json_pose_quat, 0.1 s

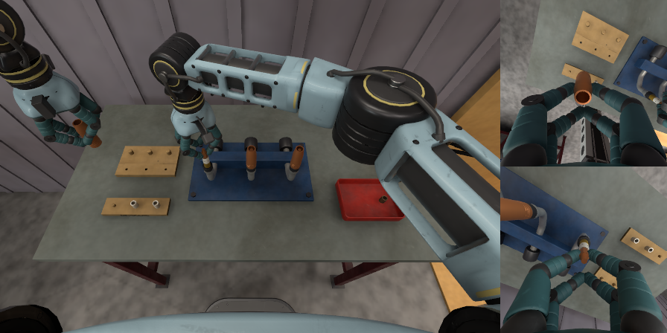R 473 119 181, 0 0 -100, -51 86 0, 5, tips 18 -10 130, 19 11 130, -19 6 128, -19 -4 128. L 440 338 263, 0 0 -100, 39 -92 0, 16, tips 19 15 130, 19 -17 130, -19 -4 127, -19 5 127. Base. Head 0 57. Camera 126 4 631, 55 0 -84, 0 -100 0
{"right": {"position": [0.473, 0.119, 0.181], "rotation": [0.002, 0.265, -0.964, -0.001], "gripper": 0.005, "thumb": [0.018, -0.010, 0.130], "index": [0.019, 0.011, 0.130], "middle": [-0.019, 0.006, 0.128], "ring": [-0.019, -0.004, 0.128]}, "left": {"position": [0.440, 0.338, 0.263], "rotation": [0.001, 0.980, 0.198, -0.001], "gripper": 0.016, "thumb": [0.019, 0.015, 0.130], "index": [0.019, -0.017, 0.130], "middle": [-0.019, -0.004, 0.127], "ring": [-0.019, 0.005, 0.127]}, "base": [0.000, 0.000, 0.000], "head": [0.003, 0.990]}

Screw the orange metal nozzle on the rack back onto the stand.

{"right": {"position": [0.475, 0.110, 0.181], "rotation": [0.002, -0.020, -1.000, -0.001], "gripper": 0.000, "thumb": [0.018, 0.015, 0.115], "index": [0.019, -0.024, 0.105], "middle": [-0.019, -0.023, 0.107], "ring": [-0.019, 0.025, 0.106]}, "left": {"position": [0.439, 0.337, 0.264], "gripper": 0.001, "thumb": [0.019, -0.013, 0.115], "index": [0.019, 0.028, 0.094], "middle": [-0.019, 0.026, 0.102], "ring": [-0.019, -0.025, 0.103]}}
